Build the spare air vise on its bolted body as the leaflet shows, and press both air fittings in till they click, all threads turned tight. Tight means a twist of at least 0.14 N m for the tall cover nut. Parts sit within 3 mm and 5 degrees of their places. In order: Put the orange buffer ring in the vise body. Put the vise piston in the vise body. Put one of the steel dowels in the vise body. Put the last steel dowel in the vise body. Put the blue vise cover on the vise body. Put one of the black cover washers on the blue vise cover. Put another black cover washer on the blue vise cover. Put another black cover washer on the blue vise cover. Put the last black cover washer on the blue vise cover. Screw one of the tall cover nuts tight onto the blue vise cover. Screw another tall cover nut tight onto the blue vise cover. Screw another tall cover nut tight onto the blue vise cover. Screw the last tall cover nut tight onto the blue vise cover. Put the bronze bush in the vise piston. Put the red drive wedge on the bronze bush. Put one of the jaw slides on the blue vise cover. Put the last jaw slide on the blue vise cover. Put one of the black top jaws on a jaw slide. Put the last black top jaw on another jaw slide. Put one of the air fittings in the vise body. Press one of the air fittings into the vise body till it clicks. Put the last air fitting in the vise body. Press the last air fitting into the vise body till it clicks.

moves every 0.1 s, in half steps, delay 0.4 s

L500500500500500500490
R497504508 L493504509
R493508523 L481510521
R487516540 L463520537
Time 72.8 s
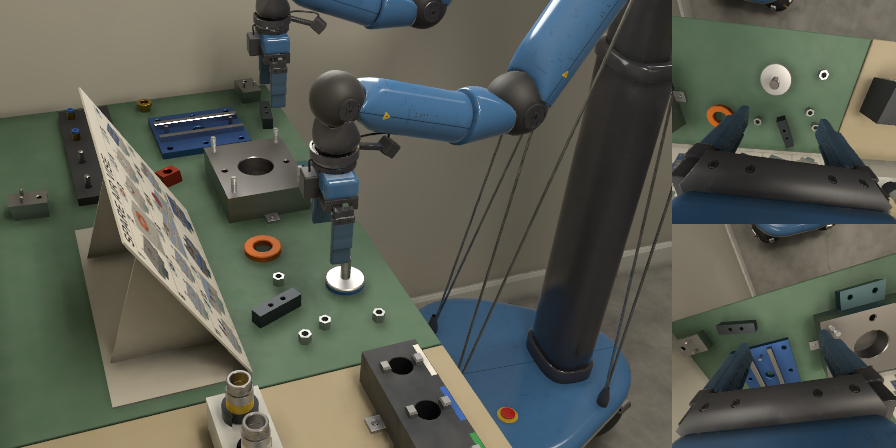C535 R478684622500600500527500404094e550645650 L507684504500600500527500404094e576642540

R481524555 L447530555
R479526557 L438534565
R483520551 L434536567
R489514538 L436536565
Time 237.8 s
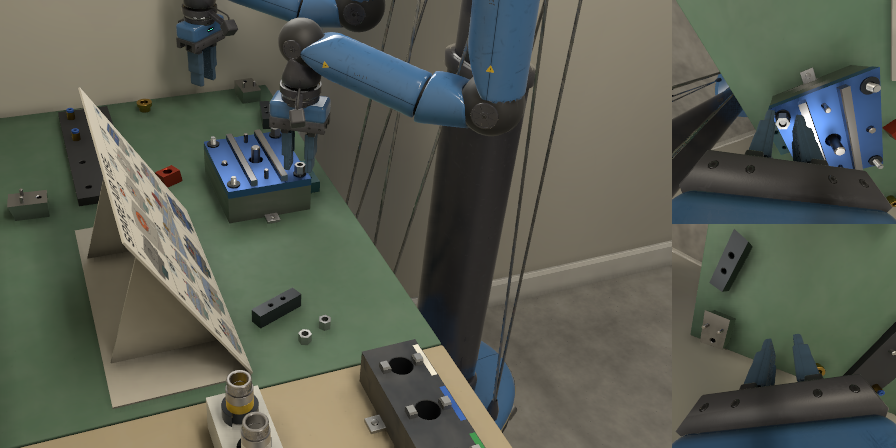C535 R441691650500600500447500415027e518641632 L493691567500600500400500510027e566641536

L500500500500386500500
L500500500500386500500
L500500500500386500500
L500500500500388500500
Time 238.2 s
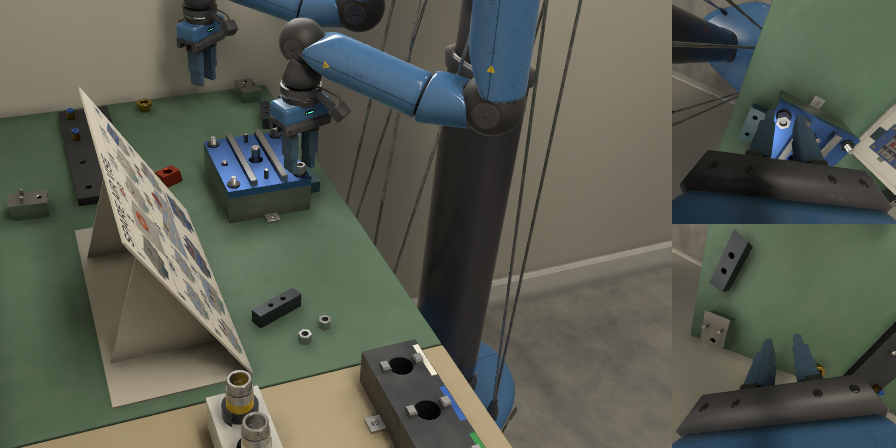C535 R441691650500600500447500415027e518641632 L493691567500600500428500430027e567641536

L500500500502388500500
L500500500502386500500
L500498500500386500500
L500498500500386500500
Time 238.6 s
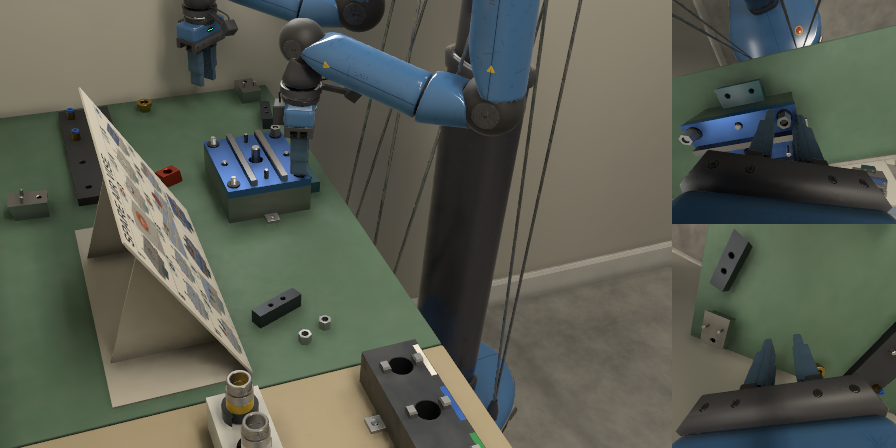C535 R441691650500600500447500415027e518641632 L493691567499600500508500400027e567641536

L500500500500386500500
L500500500500386500500
L500500500500388500500
L500500500500388500500
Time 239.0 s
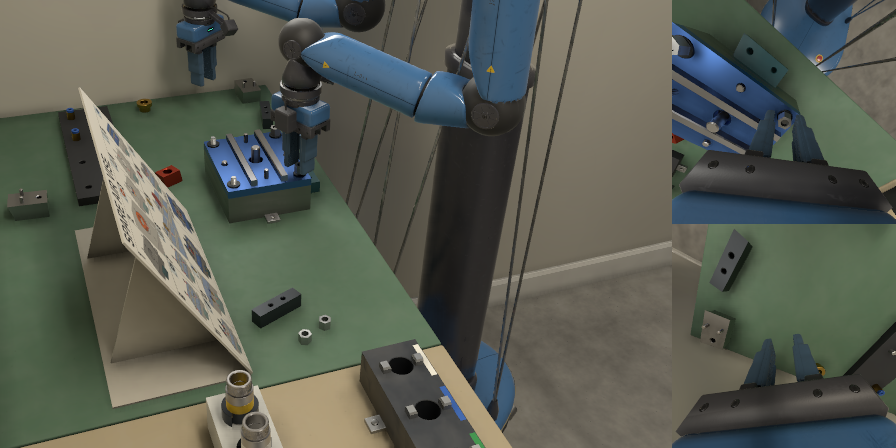C535 R441691650500600500447500415027e518641632 L493691567500600500581500441027e566641536

L500500500500412500480
L500498500500458500500
hold
hold
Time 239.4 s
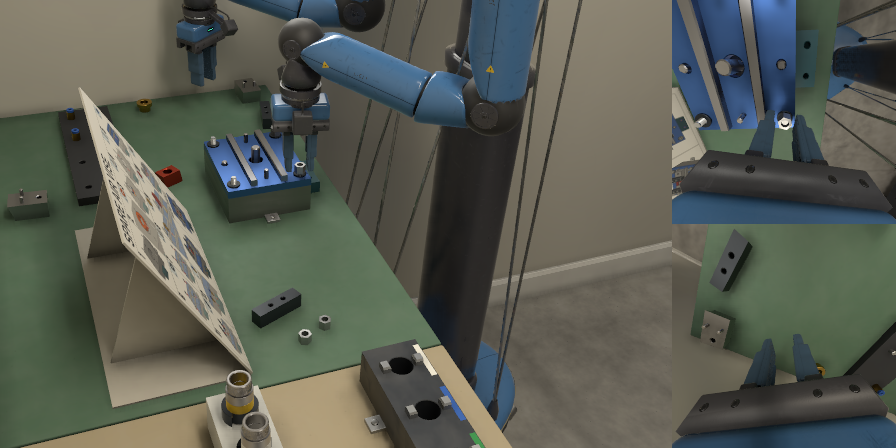C535 R441691650500600500447500415027e518641632 L493691567500600500597500524027e566641536

hold
hold
L498500498500524502500
L498500498500568502500
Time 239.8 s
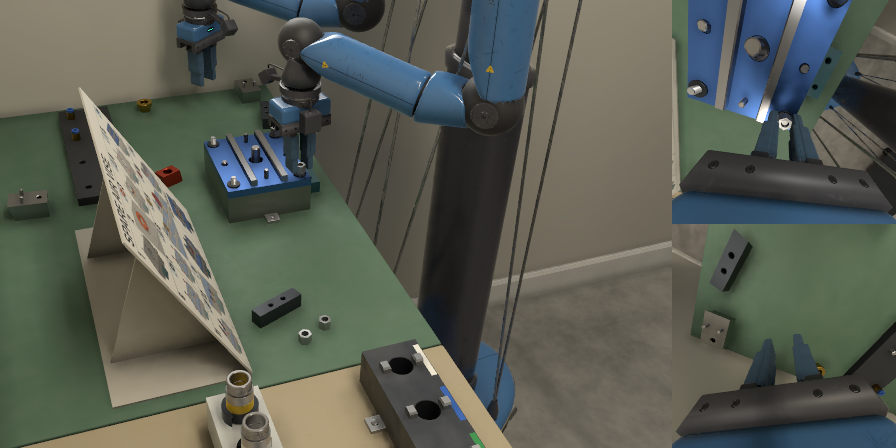C535 R441691650500600500447500415027e518641632 L493691568500600500586500551017e566641536

L498500498500600500500
L498500498500610500500
L498500498500610500500
L498500498500610500500
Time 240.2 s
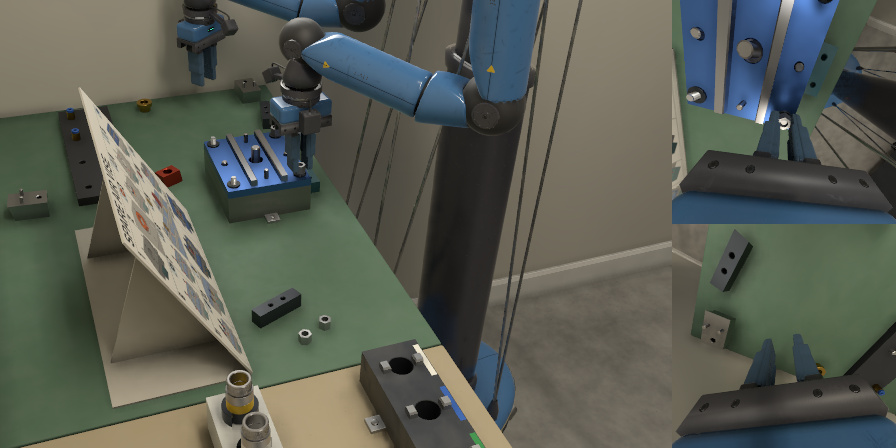C535 R441691650500600500447500415027e518641632 L493691568500600500592500538016e566641536

L498500498500610500500
L498500498500610500500
L498500498500610500500
L498500498500610502500
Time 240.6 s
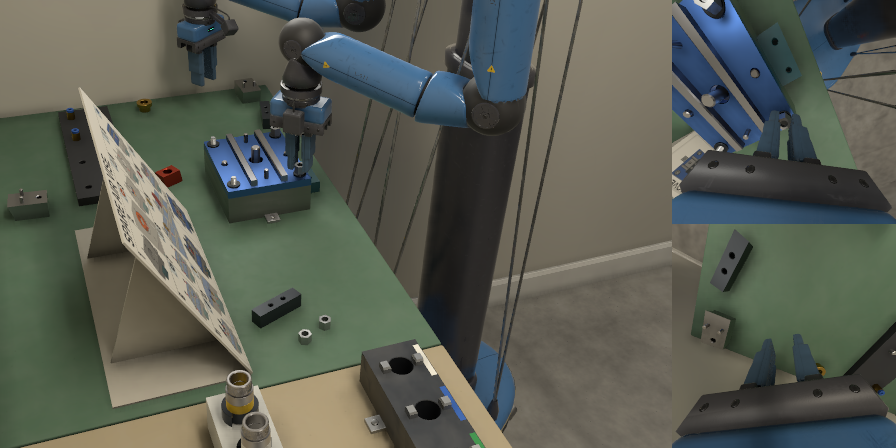C535 R441691650500600500447500415027e518641632 L493691568500600500591500459016e566641536

L498500500500610502500
L496500501500610500500
L496500501500610500500
L496500501500610502500
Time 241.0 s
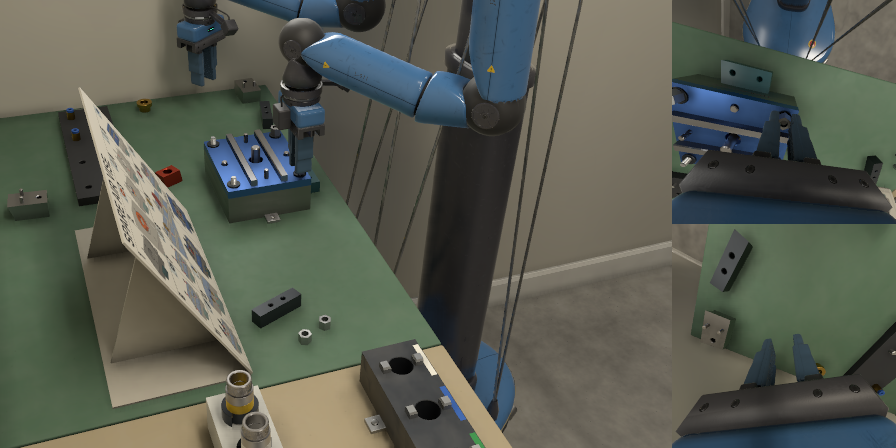C535 R441691650500600500447500415027e518641632 L494691567500600500531500405016e566641536

R498500500 L496500501500612502500
L498500500500612502500
L498500500500610500500
L498500500500608500500
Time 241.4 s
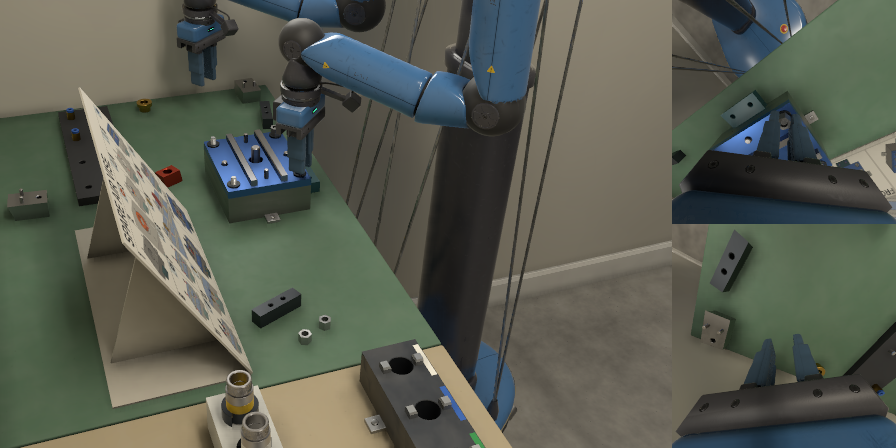C535 R441691650500600500447500415027e518641632 L494691567500600500450500413016e566641536

L498500500500608502500
L498500500500610500500
L498500500500610500500
L498500500500608500500
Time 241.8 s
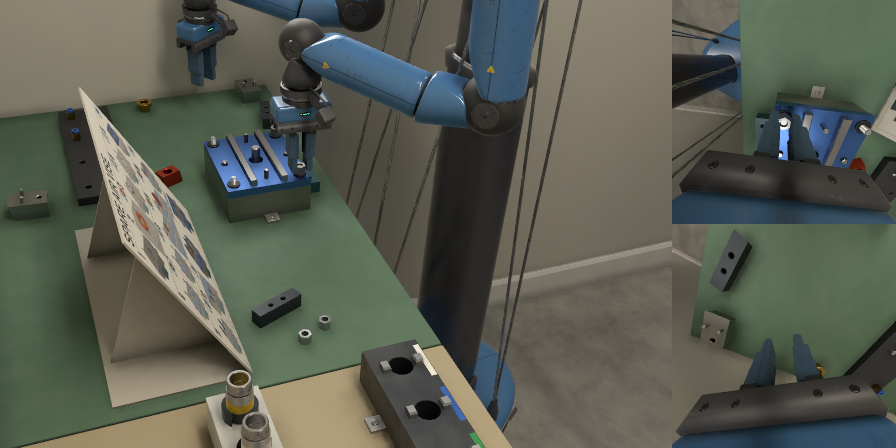C535 R441691650500600500447500415027e518641632 L493691567500600500402500479016e566641536

L498500500500596500500
L498500500500576500500
L498500500500558500500
L498500500500546500500
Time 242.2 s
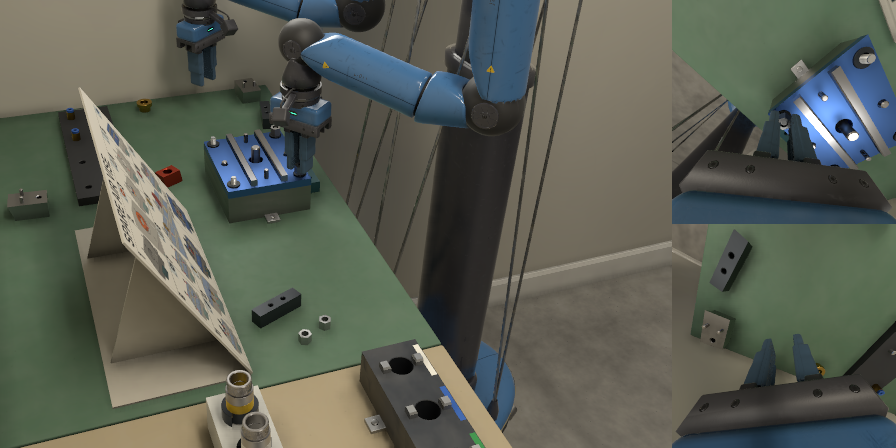C535 R441691650500600500447500415027e518641632 L493691567500600500419500559016e566641536

L498500500500538500500
L500500500502530502500
L500500500502520502500
L500500500500510500500
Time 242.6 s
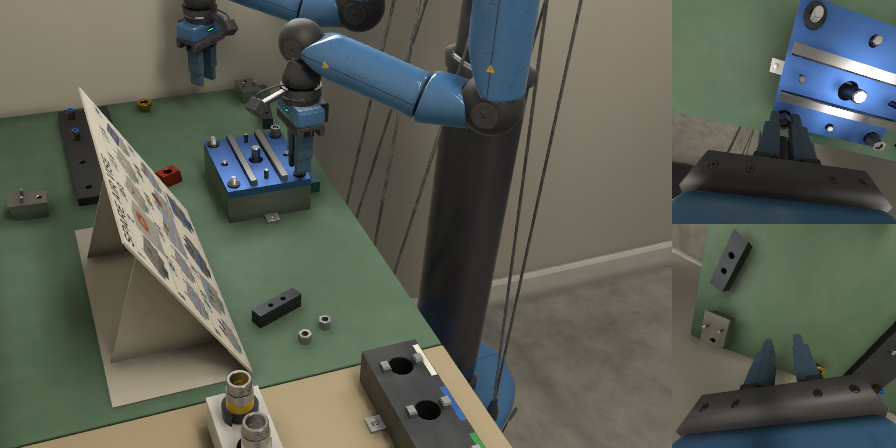C535 R441691650500600500447500415027e518641632 L493691567500600500461500592016e566641536

hold
hold
hold
hold
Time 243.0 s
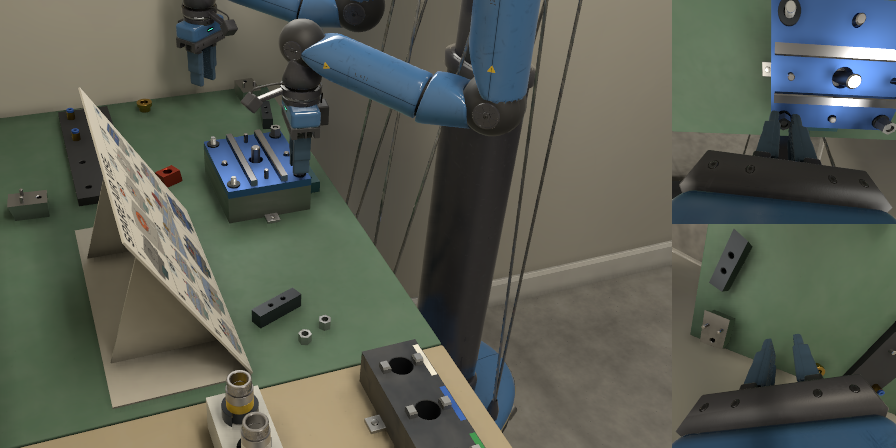C535 R441691650500600500447500415027e518641632 L493691567500600500478499598017e567641536

L500502500
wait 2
L500502500500510500500
L500502500500516500500
L500502500500520500500
L500502500500520500500
L502502500500514500500
hold
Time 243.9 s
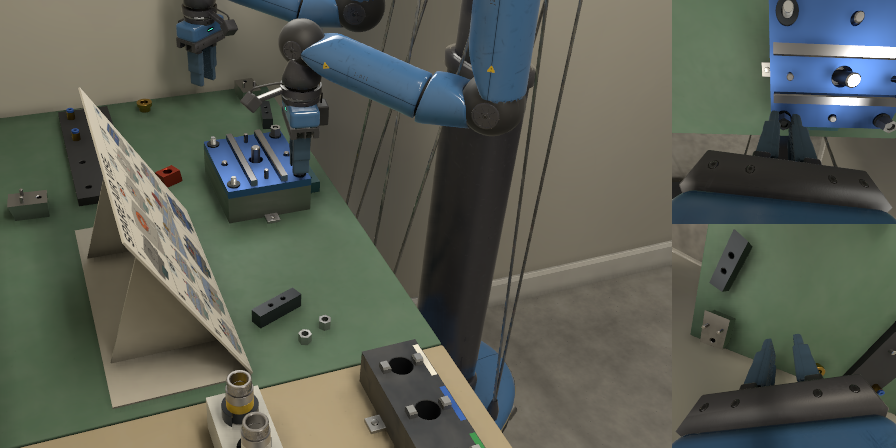C535 R441691650500600500447500415027e518641632 L493691567500600500481500598017e566641536

hold
L502502500500502500510
hold
hold
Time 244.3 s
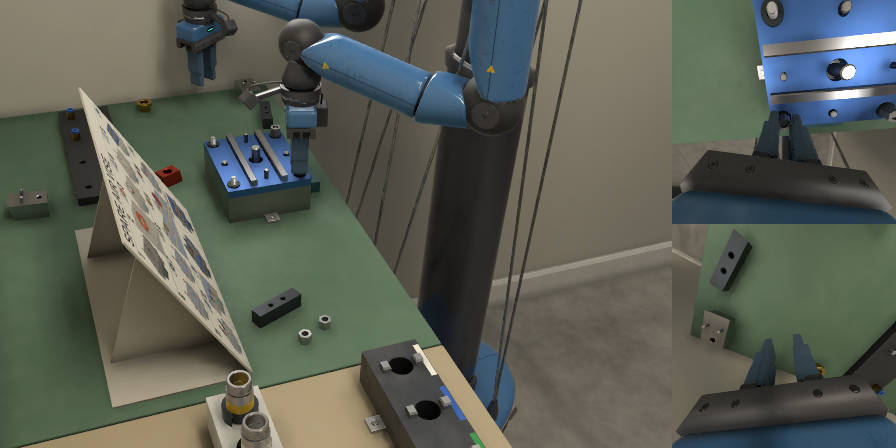C535 R441691650500600500447500415027e518641632 L493691567500600500492500600018e566641536

hold
L500498500
hold
hold
hold
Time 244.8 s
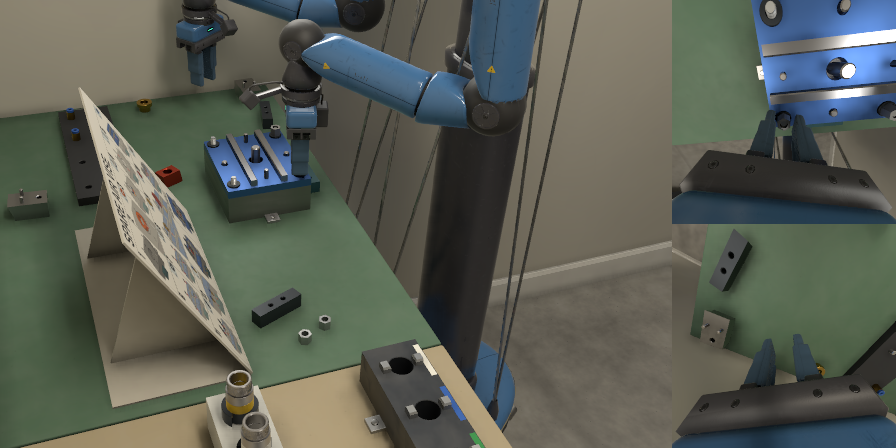C535 R441691650500600500447500415027e518641632 L493692567500600500493500600028e567641536

L500478500500498500500
L501460494500492500512
L501468478500470500500
L503486459500446498500
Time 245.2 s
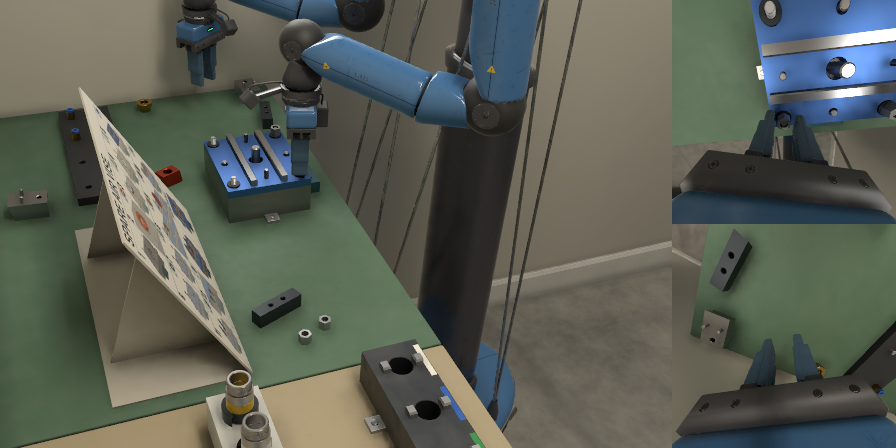C535 R441691650500600500447500415027e518641632 L493691567500600500493500600028e567641536

L503498449500436498500
L505506447500434500500
L503508449498434500500
L503508449498434500500
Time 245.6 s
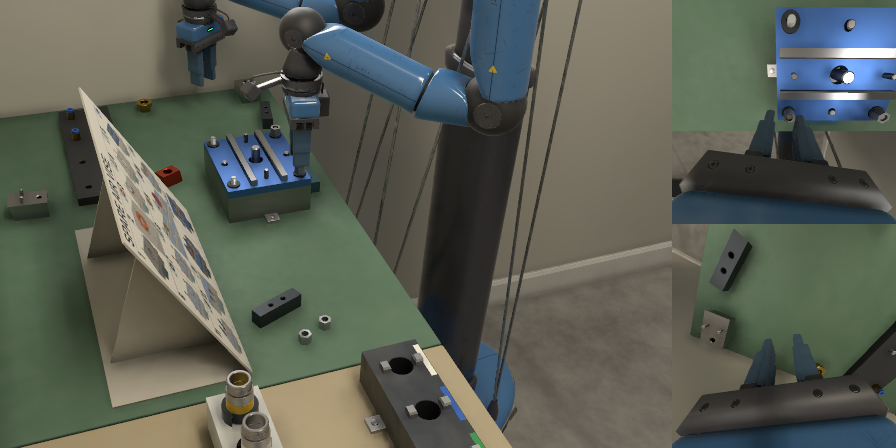C535 R440691650500600500447500415027e518641632 L493685564500600500477499597028e567641536

L503508449500434500500
L503508449500434500500
L503508449498434500500
L503508449498434500500
